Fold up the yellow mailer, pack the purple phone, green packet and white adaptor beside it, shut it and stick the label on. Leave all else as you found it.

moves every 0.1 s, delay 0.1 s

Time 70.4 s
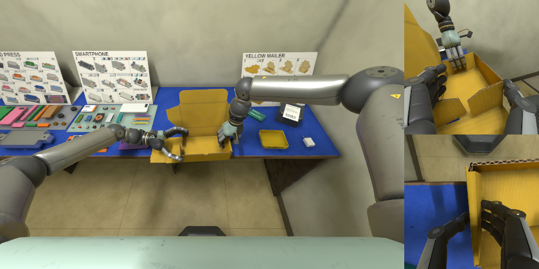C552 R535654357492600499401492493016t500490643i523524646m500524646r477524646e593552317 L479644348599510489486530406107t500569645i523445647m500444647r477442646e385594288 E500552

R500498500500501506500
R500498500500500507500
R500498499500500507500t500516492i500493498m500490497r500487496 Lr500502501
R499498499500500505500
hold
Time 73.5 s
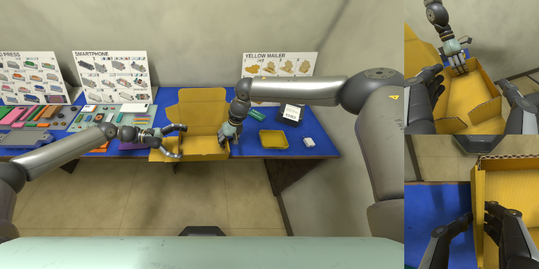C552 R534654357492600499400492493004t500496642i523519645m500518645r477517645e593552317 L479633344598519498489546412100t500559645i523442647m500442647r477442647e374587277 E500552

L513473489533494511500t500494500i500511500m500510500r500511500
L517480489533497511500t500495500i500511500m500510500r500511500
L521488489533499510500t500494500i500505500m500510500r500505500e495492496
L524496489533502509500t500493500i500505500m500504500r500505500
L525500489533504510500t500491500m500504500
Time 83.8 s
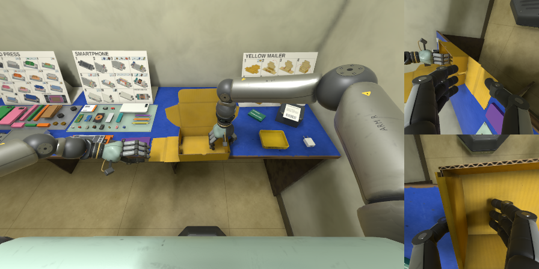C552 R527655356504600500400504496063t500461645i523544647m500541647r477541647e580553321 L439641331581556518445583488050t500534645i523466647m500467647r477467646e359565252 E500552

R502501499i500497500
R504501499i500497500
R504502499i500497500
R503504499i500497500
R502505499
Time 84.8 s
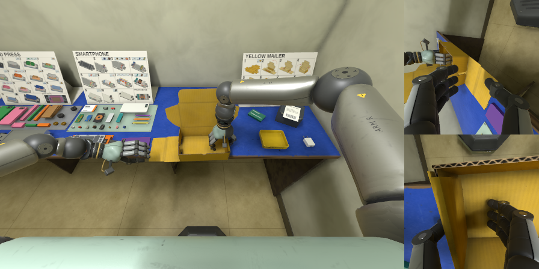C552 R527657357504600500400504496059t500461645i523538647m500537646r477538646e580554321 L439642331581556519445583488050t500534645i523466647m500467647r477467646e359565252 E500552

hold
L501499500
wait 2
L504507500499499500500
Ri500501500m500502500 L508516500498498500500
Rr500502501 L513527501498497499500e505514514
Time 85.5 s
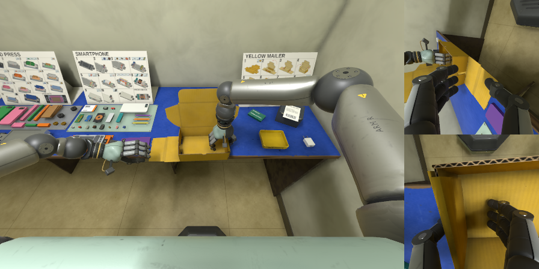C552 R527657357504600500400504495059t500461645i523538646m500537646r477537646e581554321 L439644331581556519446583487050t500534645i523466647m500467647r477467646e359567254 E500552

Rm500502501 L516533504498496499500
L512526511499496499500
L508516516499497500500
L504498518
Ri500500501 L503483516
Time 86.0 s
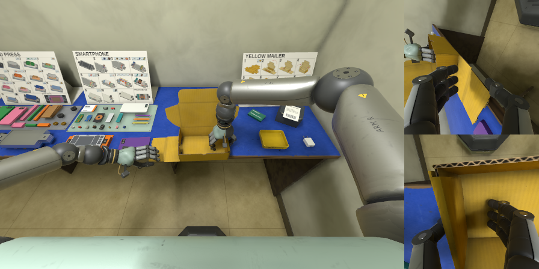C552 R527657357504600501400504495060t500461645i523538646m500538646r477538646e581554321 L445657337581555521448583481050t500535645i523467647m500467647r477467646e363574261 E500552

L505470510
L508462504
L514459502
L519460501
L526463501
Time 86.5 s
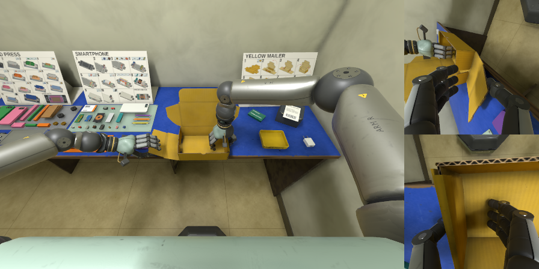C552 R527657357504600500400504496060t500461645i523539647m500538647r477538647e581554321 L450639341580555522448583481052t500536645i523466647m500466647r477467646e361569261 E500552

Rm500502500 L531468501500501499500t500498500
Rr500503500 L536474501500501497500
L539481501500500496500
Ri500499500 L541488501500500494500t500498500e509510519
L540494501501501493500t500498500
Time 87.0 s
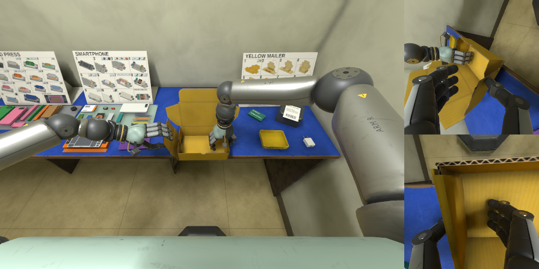C552 R527657357504600500400504496060t500461645i523539647m500538647r477538646e581554321 L468625342583552521451585481051t500536645i523466647m500466647r477467646e364572268 E500552

L531498501501501493500t500498500
Rr500503501 L520500500501500495500
L502499499500500500500t500498500
Rm500502501 L486498498500500505500
L467500497499499510500
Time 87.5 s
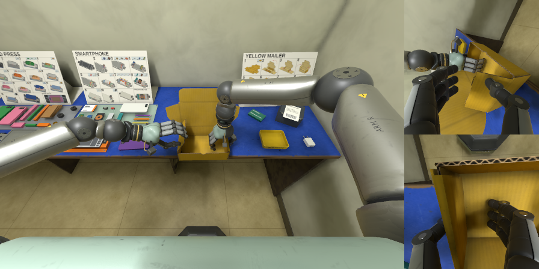C552 R527657357504600500400504496060t500461645i523539646m500538646r477538646e581554321 L477624342586547521456588482050t500534645i523466647m500467647r477467646e366573270 E500552

L454503497499498514500
L450506499499498517500
Ri500498501 L454508500499499517500
L463507502499499514500t500501500
Ri500498500 L476505502499499509500
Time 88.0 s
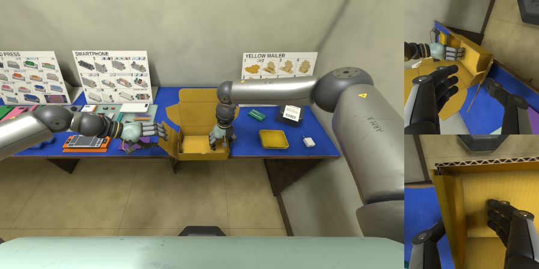C552 R527657357504600500400504496060t500461645i523539647m500538647r477538647e581554321 L453627341570568522435573479049t500533645i523466647m500467647r477467646e361565263 E500552

L489502501499500505500
Lt500501500
Ri500498500
hold
L500499500500500501500t500502500i500499500m500499500r500498500
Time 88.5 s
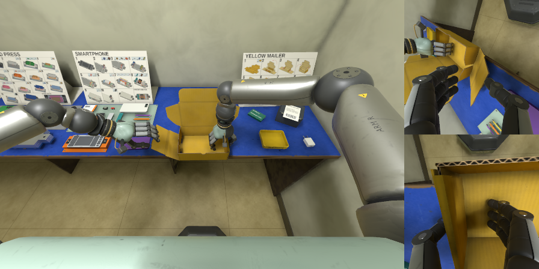C552 R527657357504600500400504496060t500461645i523538647m500538647r477538647e581554321 L448628342566572522431569478050t500534645i523466647m500467647r477467646e361565264 E500552

L494501503500502503500t500506500i500495500m500495500r500495500
Rm500501500 L487504507500504506500t500506500r500494500
L475508513499507511500i500496500m500496500r500496500
L466512517498510515500e512498531
L468519520498511518500e516498535
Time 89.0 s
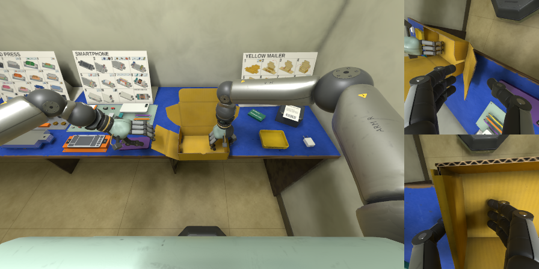C552 R527658357504600501400504496060t500461645i523538647m500538647r477538647e581554321 L437632347556581514420558485060t500540645i523462647m500462647r477462646e364565271 E500552

L474527520499511519500
L487529517500510517500
L501525513502508513500
Rr500504501 L514511507502504509500
L523496502
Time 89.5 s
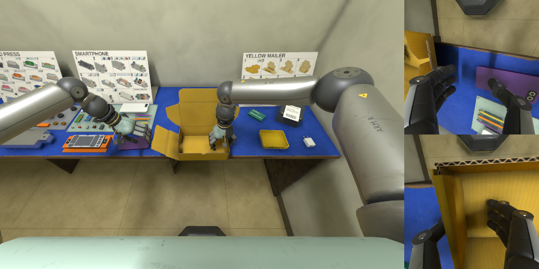C552 R527657356504600500400504496060t500461645i523538646m500538646r477538646e581554321 L432644355535593507407536499061t500540645i523462647m500462647r477462646e373566286 E500552

L527486501501501502500
L528484500e510491515
L530484500e511488516
Rm500502501 L531486500e512493515
L532489500e514494517
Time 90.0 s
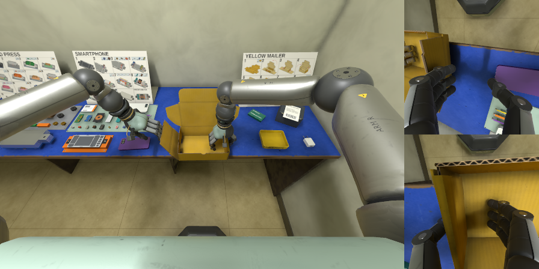C552 R527658356504600501400504496060t500461645i523538647m500538647r477538647e581554321 L447637355534594508406534500061t500540645i523462647m500462647r477462646e378563293 E500552

Ri500499501r500504501 L532492500r500499500e515490518
Re493500502 L531495499500500499500e515494517
L530497499r500499501e515500515
Ri500499500 L528499499500500497500e512503511
L525500500500500496500i500499500
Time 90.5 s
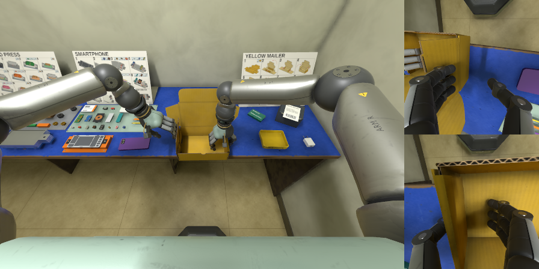C552 R527657356504600500400504496060t500461645i523538647m500538647r477538647e580553321 L463635356536593508407536500061t500540645i523462647m500462647r477461647e385561301 E500552

L522502500500500496500
L520505500500500497500m500499500r500499499
Rm500501500 L519509500
L517513499i500496501
L513516499500500503500i500495501
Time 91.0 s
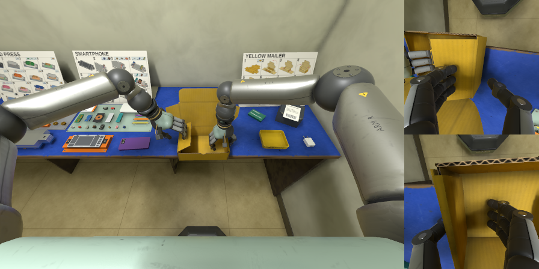C552 R527657357504600501400504496060t500461645i523538647m500538647r477538647e580553321 L473638356540591507408540500061t500540645i523464646m500461647r477461646e389564304 E500552

L510517499500500505500i500494501
L508514500501500504500
Ri500500499 L504510499501499503500i500496500
L502505499i500498500
Rr500504500 L501501499500500501500
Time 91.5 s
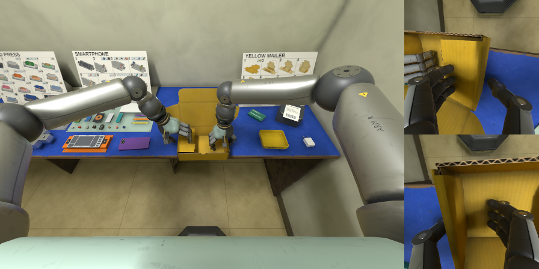C552 R527657356504600501400504496060t500461645i523537646m500538647r477538647e580553321 L476645356535594508406535499061t500540645i523458647m500461647r477461646e394567307 E500552

Ri500501500 Li500501500
hold
Lt500498500m500502500r500502500
Ri500500501 L500501499500500501500t500495500i500505500m500505500r500505500
L501502500500500502500
Rr500504501 L501503500500500504500t500495500i500505500m500505500r500505500
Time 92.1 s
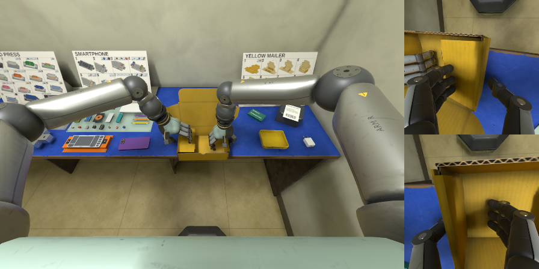C552 R527657356504600501400504496060t500461645i523538646m500539646r477538646e580553321 L476645356534594507406534499058t500538645i523460647m500463647r477463646e395566308 E500552

L501503500500500505500t500495500i500505500m500505500r500505500
Rm500500501 L501504500500500506500t500495500i500505500m500501500r500505500
L502505500500500506500t500495500i500500499m500499500r500505500
L502505500500500506500t500495500i500499500r500505500
L501505500500500507500t500495500m500499500r500499500
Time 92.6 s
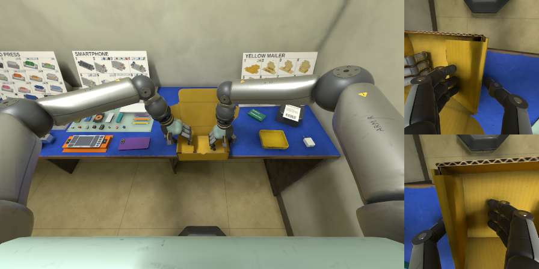C552 R527657357504600500400504496060t500461645i523538647m500539647r477538647e580553321 L477647356525597507403525499049t500531645i523464646m500465647r477469646e401566311 E500552

L499506500500500508500t500495500e517494510
Rr500503501 L499506500500500509500t500495500e519490511
L499505499500500509500t500495500e520489511
L499504499500499509500t500495500e520491510
L499503499500500509500t500495500e520491509
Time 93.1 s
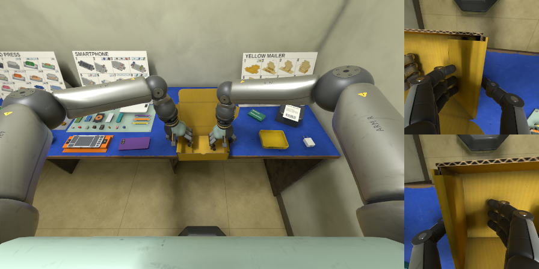C552 R527657357504600501400504496060t500461645i523538647m500538647r477538647e580553321 L476650356511599507401511499043t500525645i523462647m500465647r477467646e409561316 E500552

L498503499500500508500t500495500e520490509
Rm500499500 L498502500500500507500t500495498i500503500m500503500r500503500
L498502500499500506500e516493506
L498503500498500505500t500496499i500505500m500504500r500504500e517492507
L497504501498499504500t500497499
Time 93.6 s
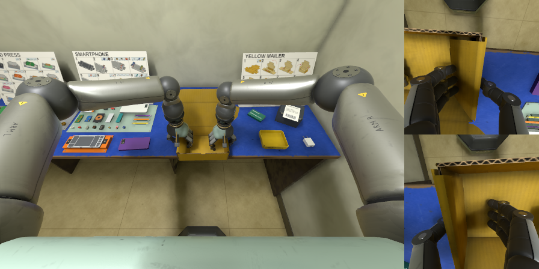C552 R527657357504600501400504496060t500461645i523538647m500538647r477538647e580553321 L475651356498600506400498499035t500519644i523464647m500466647r477469646e417556320 E500552

L497505502497499502500m500503500r500503500e511496504
L497506502496500501500t500497500i500503500m500503500r500503500e511494504
L498504502497500501500t500498500m500503500r500503500e510495504
L498503501498500501500t500498500r500503500e507497503
L499502500t500498500i500502500m500503500r500504500e505497502
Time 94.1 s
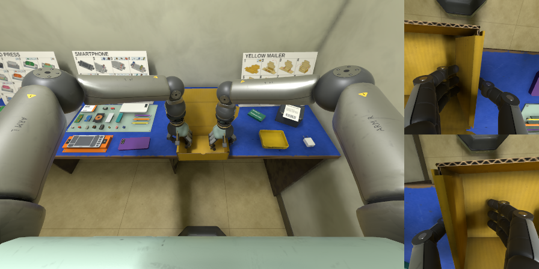C552 R527657356504600501400504496060t500461645i523538647m500538647r477538647e580553321 L474653357495600501400495499029t500516643i523468647m500469647r477471646e421553321 E500552

Lt500498500
Lt500498500i500502500m500503500r500504500
R500499499500500500500 L500499499t500498500i500502500
Rr500502501 Lt500498500i500502500m500503500r500504500
Rr500501500 Lt500497499i500503499m500503499r500504499
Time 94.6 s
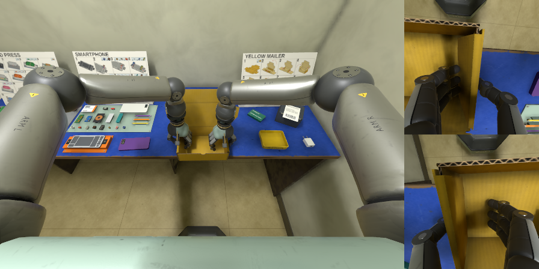C552 R527658356503600501400503496060t500461645i523538647m500538647r477540647e581553320 L474654357495600500400495499025t500514644i523470647m500472647r477473646e422553320 E500552

Rr500498499 Lt500495498i500503499m500503499r500505499
Lt500494498i500503499m500504499
R500501499 L500500499t500493498
R501502498500500499500r500499500 L500501499t500493497i500503499r500505499
R502504497500500498500m500501500 L500501498t500492497m500504499r500506499
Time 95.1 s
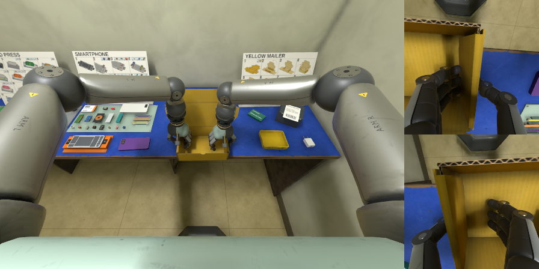C552 R527658356503600500400503496059t500461645i523538647m500537647r477538646e580553320 L474654357495600500400495499021t500512644i523473646m500473646r477474646e422553320 E500552

Re496503501 Lt500492497i500504500r500507499e505496501
Lt500491497m500505500
Lt500490496i500504499m500505499
Lt500489495i500505499m500506499r500508498
hold
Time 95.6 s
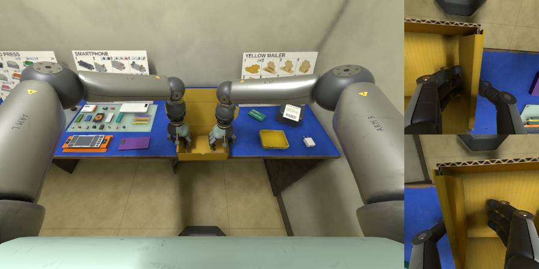C552 R527657356504600501400504496060t500461645i523538646m500538646r477538646e580553321 L474653357495600500400495499020t500512643i523474646m500474646r477475646e422551321 E500552

Lt500487495i500506499m500507499r500509498
L499500499500500498500
L499500499500500496500t500486494i500507499m500508499r500510498
L499500499499500495500t500485493m500509498r500511498
L500500499499500494500t500484492i500509498m500510497r500512497
L500499498500499494500
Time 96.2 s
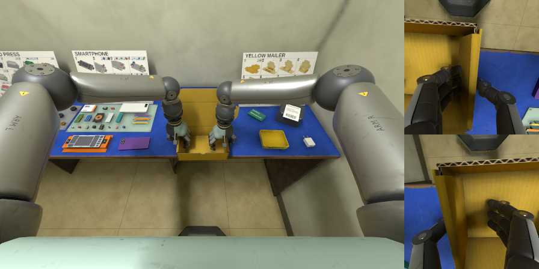C552 R527657356504600501400504496060t500461645i523538646m500538646r477538646e580553321 L473653357503600500400503499019t500511643i523474646m500474647r477475647e417552319 E500552

L500499498t500483491i500510497m500511497r500513496
Rr500499501 L501499499500500498500
L501499500
Rm500502501 Lt500482491m500510497r500512496
L502499500
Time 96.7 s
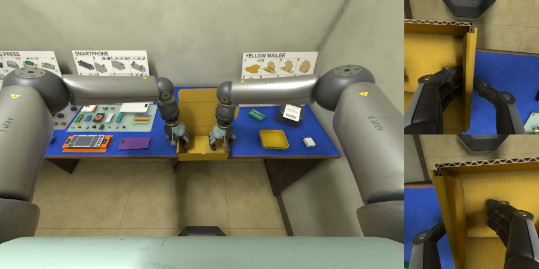C552 R527657356504600501400504496059t500461645i523537646m500538646r477538647e580553321 L473654357506600499400506499013t500509642i523477645m500478646r477478646e414552318 E500552

Ri500501500 L502499500
Ri500502500 Li500508498m500508498r500511497
hold
Rm500503500
Ri500502500m500504500 Lt500484492m500507498
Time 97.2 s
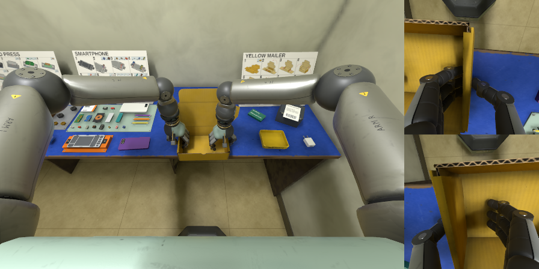C552 R527657356504600501400504496058t500461645i523538646m500537647r477537647e580553321 L473654357506600499400506499008t500506642i523480645m500481645r477482645e414553318 E500552

Rr500501500
Li500506499r500509498
Ri500502501 Lt500485493m500506499
R501502498t500498500i500504501m500506501r500505501 Lr500509497
R501498498t500497500i500506501m500507501r500507501 Li500506498m500507498r500510497
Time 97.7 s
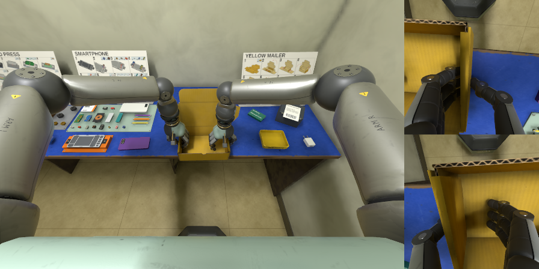C552 R528657356504600501400504496061t500460645i523538646m500538646r477537646e580553321 L473654357506600499400506499004t500504642i523482645m500482646r477483646e414553318 E500552

R501489498500500500500m500507501r500507501 L502500500t500484492i500507498m500508498
R503475497502499502500i500502500m500503500r500505500 L501501499i500508497r500511496
R505462494505498507500i500499499m500498499r500500499 L500502499r500512496
R506454489508497512500r500498499 L500504499
R505454486510496516500 L500505499
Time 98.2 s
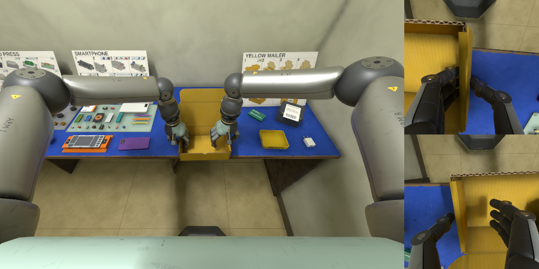C552 R529643353494600508400495493067t500458645i523542646m500542647r477542647e594545316 L474654357507600500400507499004t500503642i523481645m500482646r477483646e414553318 E500552

R498460483512493519500m500499500e559492469 L500505499500500500500
R487471479514491521500e552502468
R474484474515489522500
R465492470516487522500
R461496470517487522500
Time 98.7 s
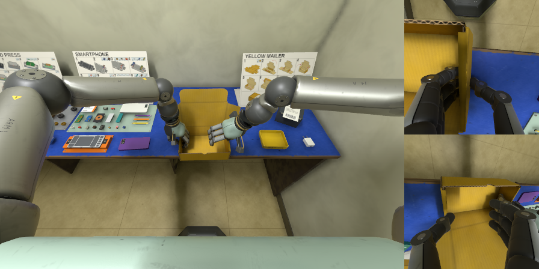C552 R518629342455585528412463470066t500458645i523541646m500541646r477541646e619550300 L473655358507600500400507499004t500503642i523481645m500482646r477483646e414553319 E500552

R459498471518488521500
R458499475518489520500e512539485
R455501481517490519500e500541493
R450505490516491517500e486544504
R449509498515493514500e476545511
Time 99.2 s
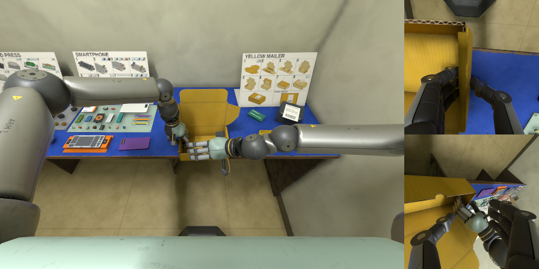C552 R494629331424553538436451441066t500458645i523541646m500541646r477541646e622570296 L473655358507600500400507499004t500503642i523481645m500482646r477483646e414554319 E500552

R448512502513494513500e469545513
R455513503511495511500e469539511
R470513504508497507500
R483513503505498504500
R492512501
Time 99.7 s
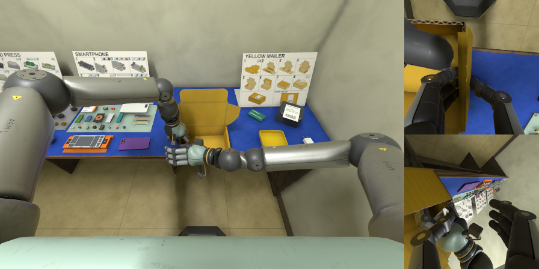C552 R474634333414534539449453428066t500458645i523541646m500541646r477541646e609587300 L473655358508600500400508499004t500503642i523481645m500482646r477483646e414553319 E500552

R498510500
R499509500
R499508500
R500508499
R500508498t500497500
